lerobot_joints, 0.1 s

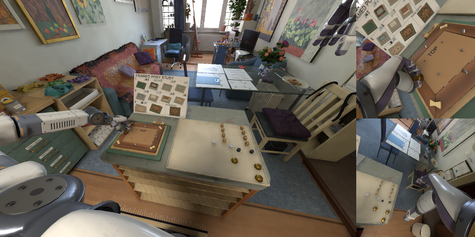R joints 125 30 -80 74 -94 98 -137, 592 -161 543, 0 0 -100, 100 0 0, 96, tips 15 -12 123, 21 106 124, 4 106 125, -13 107 122, -28 104 102. L joints 59 97 -85 101 83 -27 8, 445 545 56, 0 0 -100, -100 1 0, 15, tips 18 -31 124, 25 -61 125, 6 -61 125, -10 -43 56, -22 -42 51. Torso joints 719. Base. Head 25 41. Camera 127 35 599, 68 32 -66, 42 -91 0
{"right_j1.pos": 125.1, "right_j2.pos": 30.2, "right_j3.pos": -80.4, "right_j4.pos": 73.9, "right_j5.pos": -94.0, "right_j6.pos": 97.8, "right_j7.pos": -136.7, "right_grip.pos": 100, "right_thumb_x.pos": 14.9, "right_thumb_y.pos": -12.0, "right_thumb_z.pos": 123.1, "right_index_x.pos": 21.1, "right_index_y.pos": 105.6, "right_index_z.pos": 124.2, "right_middle_x.pos": 4.0, "right_middle_y.pos": 106.3, "right_middle_z.pos": 125.3, "right_ring_x.pos": -12.5, "right_ring_y.pos": 106.7, "right_ring_z.pos": 121.6, "right_little_x.pos": -28.1, "right_little_y.pos": 104.4, "right_little_z.pos": 102.2, "left_j1.pos": 58.6, "left_j2.pos": 97.0, "left_j3.pos": -84.6, "left_j4.pos": 101.2, "left_j5.pos": 83.1, "left_j6.pos": -27.2, "left_j7.pos": 8.4, "left_grip.pos": 15, "left_thumb_x.pos": 17.9, "left_thumb_y.pos": -31.5, "left_thumb_z.pos": 123.9, "left_index_x.pos": 24.7, "left_index_y.pos": -61.0, "left_index_z.pos": 125.5, "left_middle_x.pos": 6.0, "left_middle_y.pos": -61.3, "left_middle_z.pos": 125.2, "left_ring_x.pos": -10.2, "left_ring_y.pos": -43.2, "left_ring_z.pos": 55.9, "left_little_x.pos": -21.8, "left_little_y.pos": -41.8, "left_little_z.pos": 51.1, "t1.pos": 719.4, "forward.pos": 0.0, "left.pos": 0.0, "turn_left.pos": 0.0, "pan.pos": 24.8, "tilt.pos": 41.3}

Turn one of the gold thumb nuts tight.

{"right_j1.pos": 125.1, "right_j2.pos": 30.2, "right_j3.pos": -80.4, "right_j4.pos": 74.0, "right_j5.pos": -94.0, "right_j6.pos": 97.9, "right_j7.pos": -136.6, "right_grip.pos": 100, "right_thumb_x.pos": 14.9, "right_thumb_y.pos": -12.0, "right_thumb_z.pos": 123.1, "right_index_x.pos": 21.1, "right_index_y.pos": 105.6, "right_index_z.pos": 124.3, "right_middle_x.pos": 3.9, "right_middle_y.pos": 106.3, "right_middle_z.pos": 125.3, "right_ring_x.pos": -12.6, "right_ring_y.pos": 106.7, "right_ring_z.pos": 121.6, "right_little_x.pos": -28.1, "right_little_y.pos": 104.3, "right_little_z.pos": 102.2, "left_j1.pos": 59.2, "left_j2.pos": 96.4, "left_j3.pos": -85.1, "left_j4.pos": 97.2, "left_j5.pos": 102.5, "left_j6.pos": -28.1, "left_j7.pos": -18.5, "left_grip.pos": 0, "left_thumb_x.pos": 10.9, "left_thumb_y.pos": -48.5, "left_thumb_z.pos": 117.9, "left_index_x.pos": 22.2, "left_index_y.pos": -49.2, "left_index_z.pos": 121.4, "left_middle_x.pos": 5.9, "left_middle_y.pos": -52.3, "left_middle_z.pos": 121.2, "left_ring_x.pos": -10.6, "left_ring_y.pos": -42.8, "left_ring_z.pos": 55.3, "left_little_x.pos": -21.1, "left_little_y.pos": -40.9, "left_little_z.pos": 51.9, "t1.pos": 719.4, "forward.pos": 0.0, "left.pos": 0.0, "turn_left.pos": 0.0, "pan.pos": 24.8, "tilt.pos": 41.2}
